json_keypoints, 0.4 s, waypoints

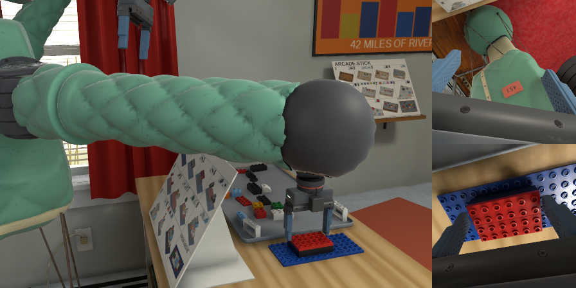R 668 -411 846, 0 0 -100, 94 -34 0, 97. L 364 -91 1310, -21 -15 -97, -72 -65 26, 110. Base. Camera -42 -1020 1336, 55 79 -27, 82 -58 -2
{"right": {"points": [668.4, -411.5, 965.7, 612.9, -391.2, 845.8, 723.5, -430.7, 845.5]}, "left": {"points": [389.5, -72.6, 1426.3, 317.5, -132.6, 1327.2, 410.7, -48.4, 1293.7]}, "base": [0.0, 0.0, 0.000]}

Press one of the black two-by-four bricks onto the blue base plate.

{"right": {"points": [677.0, -389.6, 986.4, 637.1, -370.7, 866.6, 716.4, -407.7, 866.2]}, "left": {"points": [389.2, -72.8, 1426.3, 317.2, -132.9, 1327.1, 410.3, -48.6, 1293.6]}}
